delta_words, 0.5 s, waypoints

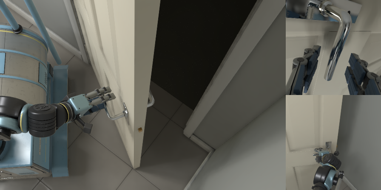R -110 1072 376, 60 63 48, -58 77 -28, 56. Camera 2092, 2 94 34, 100 -3 0

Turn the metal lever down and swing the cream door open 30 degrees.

R left 20 up 20 near 15 tipaway 0 close 1
